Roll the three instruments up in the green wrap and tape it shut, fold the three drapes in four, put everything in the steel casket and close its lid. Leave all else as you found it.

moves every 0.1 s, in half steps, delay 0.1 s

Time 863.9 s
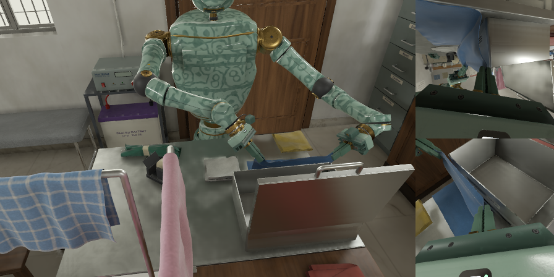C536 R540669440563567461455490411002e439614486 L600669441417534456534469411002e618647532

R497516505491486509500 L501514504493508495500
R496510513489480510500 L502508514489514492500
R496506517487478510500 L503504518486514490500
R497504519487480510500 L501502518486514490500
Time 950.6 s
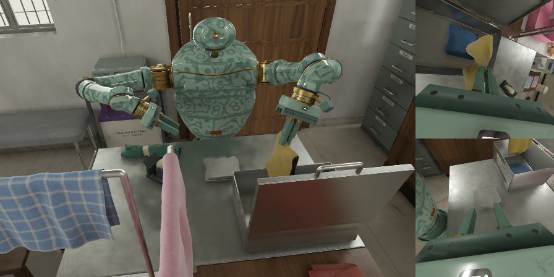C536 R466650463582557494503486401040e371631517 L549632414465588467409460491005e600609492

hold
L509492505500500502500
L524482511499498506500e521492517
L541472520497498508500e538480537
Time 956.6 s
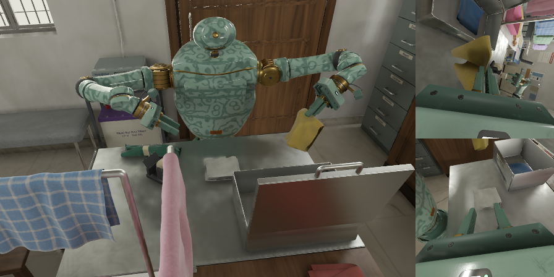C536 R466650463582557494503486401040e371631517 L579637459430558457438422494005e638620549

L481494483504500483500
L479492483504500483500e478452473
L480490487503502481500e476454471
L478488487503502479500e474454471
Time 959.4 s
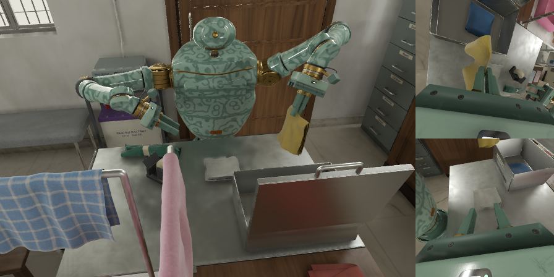C536 R466650463582557494503486401040e371631517 L564629449464587467409459491005e619589530

hold
hold
hold
hold
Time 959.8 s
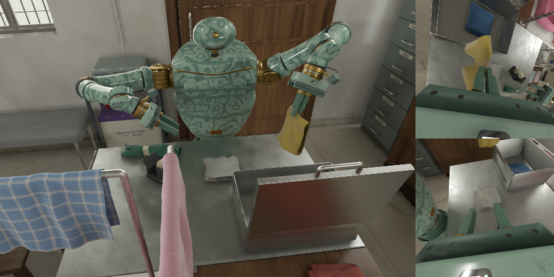C536 R466650463582557494503486401040e371631517 L564629449464587467409459491005e619589530

hold
hold
hold
hold
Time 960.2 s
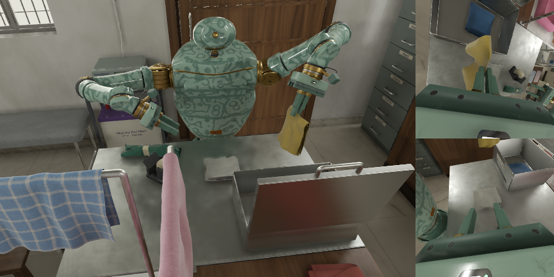C536 R466650463582557494503486401040e371631517 L564629449464587467409459491005e619589530

hold
hold
L502498502
L510496503500498500500
L521492505500494500500
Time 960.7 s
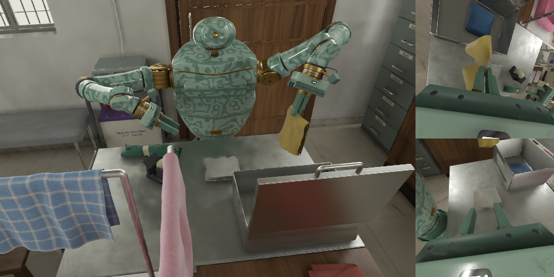C536 R466650463582557494503486401040e371631517 L565629449464587467409459491005e619589530

L531488506500492500500e507498521
L544484508498490502500e508498527
L552480511498486502500e511500535
L561480513500484502500e514502538
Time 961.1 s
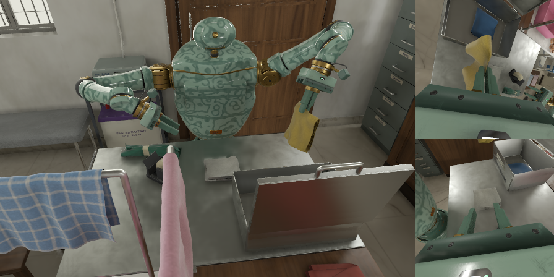C536 R466650463582557494503486401040e371631517 L572626450465587464411458485005e621589534

L569482516500482502500e514502542
L574482522499480504500e515504548
L579484527499480504500e516510552
L581488531499480504500e516514554
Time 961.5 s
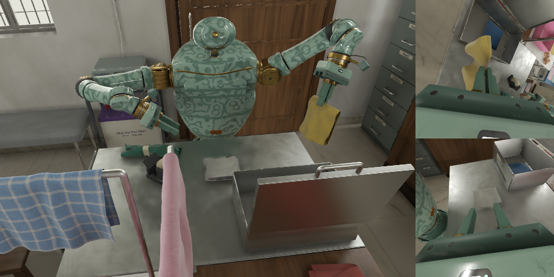C536 R466650463582557494503486401040e371631517 L588623454468585459415455473005e624590543

L584494532499480504500e518518554
L582502537497480505500e520526556
L578514537497482505500e522538553
L568526535497486507500e530560542
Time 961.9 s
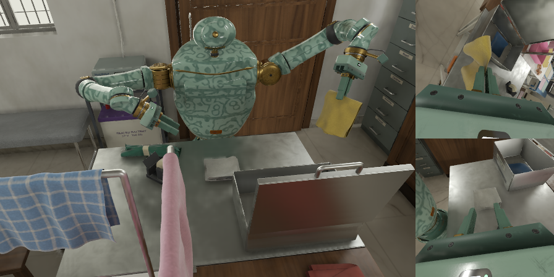C536 R466650463582557494503486401040e371631517 L605622461471582452422450463005e629595555

L548534525497490507500e540588523
L524536515497496507500e542608494
L505534503497502505500e536616467
L495524497498504502500e524608454
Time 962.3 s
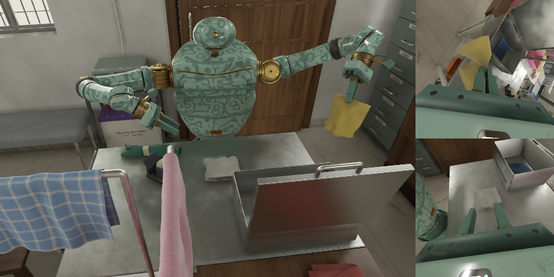C536 R466650463582557494503486401040e371631517 L614629465469579448427445461005e637614560

L493514497498504502500e514578456
L492508497e504544473
L490506497498504500500e502514488
L487510494498506502500
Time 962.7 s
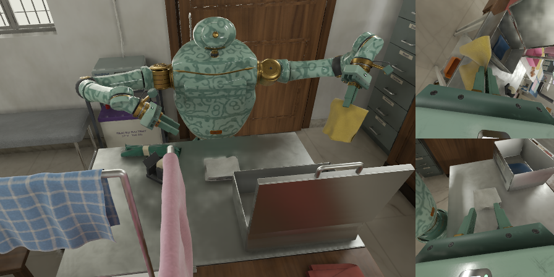C536 R466650463582557494503486401040e371631517 L613632464466578447427443463005e640631552

L480510491499506504500
L474510490499508504500e501508494
Re500494500 L468508488497512505500e500502488
L463504485497514507500
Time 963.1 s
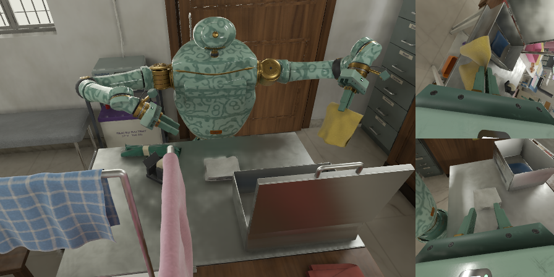C536 R466650463582557494503486401040e371631517 L609634462462577448426441468005e640633550

L459502482497514507500e499518466
L455502482497514507500
L452494487497514505500e498502470
Re500502498 L452492489499514504500e499468490
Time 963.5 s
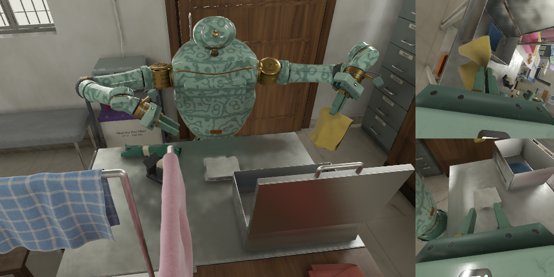C536 R466650463582557494503487401040e371631517 L600635458453574451426437477005e639636544

Re500500498 L454488489497514507500e497464492
L456488490497514507500e498476488
L460490492499512504500e497486482
Re500498500 L465490493499510504500e496484486
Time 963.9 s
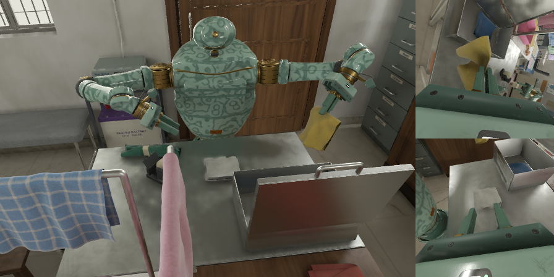C536 R466650463582557494503486401040e371631517 L589633456445571456426435487005e639631540

L469488496499508504500e498488488
L475490498499508504500e499490490
Re500496500 L482492499499506504500e497490494
L486492500498504502500e497492494
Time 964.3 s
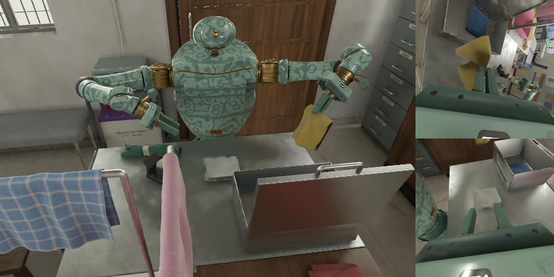C536 R466650463582557494503486401040e371631517 L582631454441569459427432492005e638628537

L490494501e497496494
Le500498498
hold
hold
hold
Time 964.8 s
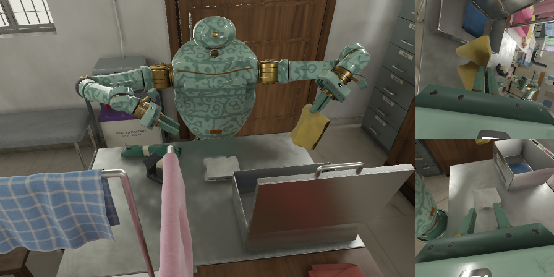C536 R466650463582557494503486401040e371630517 L581631454440569459427432493005e638627536

L482496484503502493500
L463494469504502485500
L454494462503502479500e471464442
L457494466503502479500e470462444
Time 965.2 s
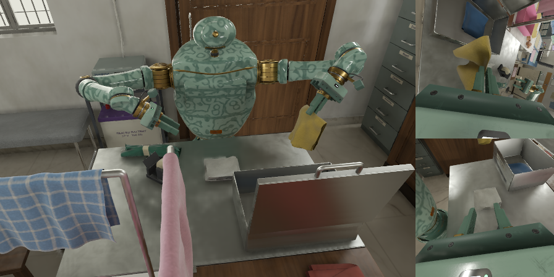C536 R466650463582557494503486401040e371630517 L577630451443573462423436492005e635624530

L459492468503502481500e466462444
L458496464503502481500
L459498457502500484500
L461500453503500490500
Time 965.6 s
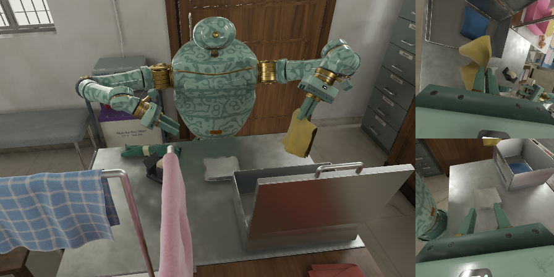C536 R466650463582557494503486401040e371631517 L566629442455583465414450492005e628616518

L463500451501500492500
L462502449501500492500
L462502449501500492500
L462502449501500492500
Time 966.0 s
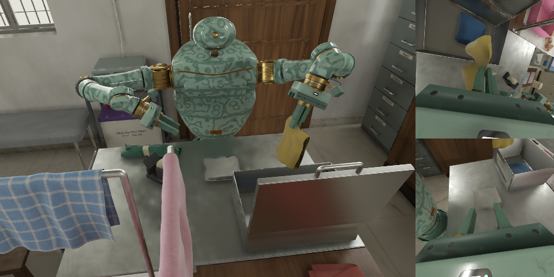C536 R466650463582557494503486401040e371631517 L558630431461586467411456491005e618611506

L466504448499500494500
L470504446
L472506445
L472506445
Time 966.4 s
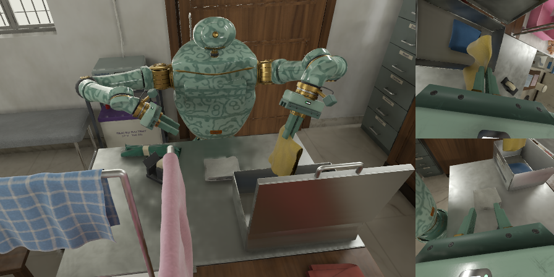C536 R466650463582557494503486401040e371631517 L551631419464588468409459491005e606609496

L472506443
L472508445
L472516458
L471526470
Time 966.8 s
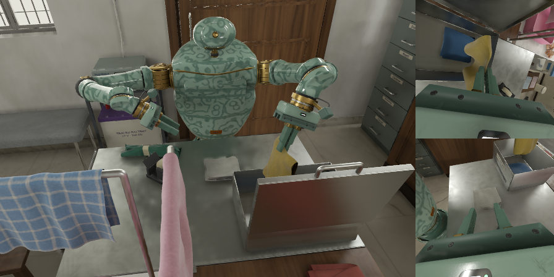C536 R466650463582557494503486401040e371631517 L544633407464588468409459491005e593610488

L470532474498500502500
L470532474
L470534474498500502500
L471532478
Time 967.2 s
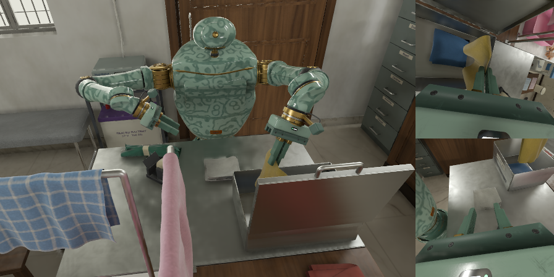C536 R466650463582557494503486401040e371631517 L537640401463587468410458492005e585613484

L480528485
L486522490
L489520494
L489520494
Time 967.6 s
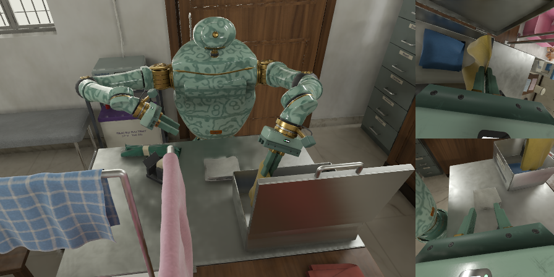C536 R466650463582557494503486401040e371631517 L533647398462587468410458492005e580617481

L489522494
L489522494
L489522494
L489522495
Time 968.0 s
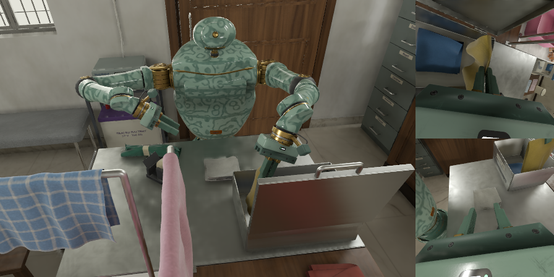C536 R466650463582557494503486401040e371631517 L530652396462587468410457492005e578619480

L489522495
L489518494
L493510497
hold
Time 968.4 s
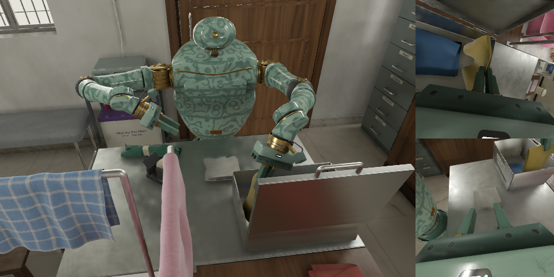C536 R466650463582557494503486401040e371631517 L528656395462587468410457492005e575622479

hold
hold
hold
hold
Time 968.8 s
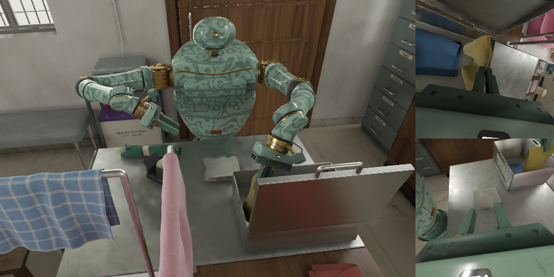C536 R466650463582557494503486401040e371631517 L528657395462587468410457492005e575622479

hold
hold
hold
hold
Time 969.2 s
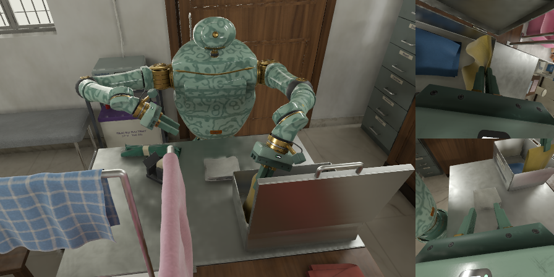C536 R466650463582557494503486401040e371631517 L528657395462587468410457492005e575622479

hold
hold
hold
hold
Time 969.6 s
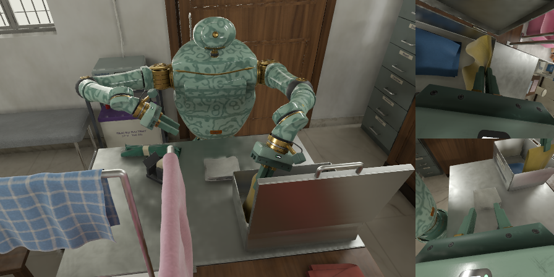C536 R466650463582557494503486401040e371631517 L528657395462587468410457492005e575622479

L504510499e504500501
L508522499e510504503
L510524501
L510522501
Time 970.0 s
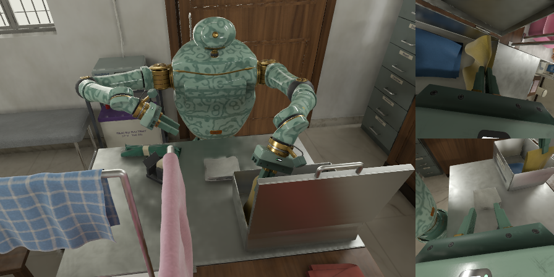C536 R466650463582557494503486401040e371631517 L529660394462587467410457492005e576623479

L520516501
L529508504498498500500
L535506505498498502500
L535506505
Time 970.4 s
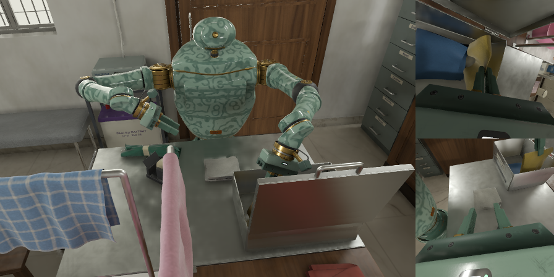C536 R466650463582557494503486401040e371631517 L534663394462586466410457491005e581625480

L535508505500502502500
L535510505500502502500
L537510505500500502500
L535512505500500502500
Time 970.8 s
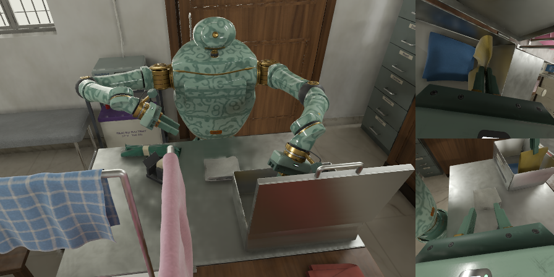C536 R466650463582557494503486401040e371631517 L542665395460586467411456492005e587627481

L533516505500500502500
L531520506500500502500
L529520504498500502500
L529520504498500502500
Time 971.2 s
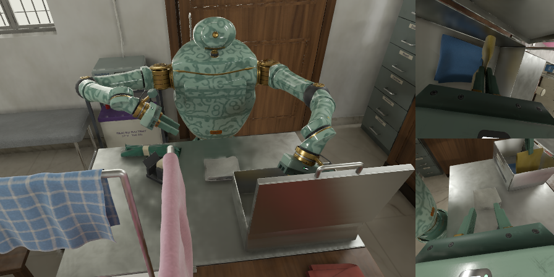C536 R466650463582557494503486401040e371631517 L548669396459585467411454491005e593630483

L529524504500500502500
L525526504500500502500
L523528503500500502500
L523528503498500502500
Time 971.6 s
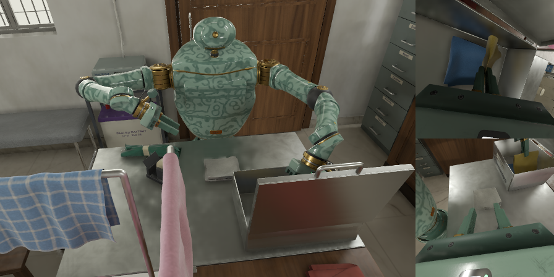C536 R466650463582557494503486401040e371631517 L555675397458584467412453492005e597633485

L521528503
L521528503
L519528503
L515528504
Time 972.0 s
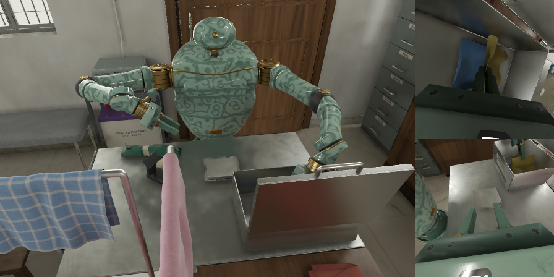C536 R466650463582557494503486401040e371631517 L559682397457584466413452492005e600637486

L508516503
L504504501
hold
hold
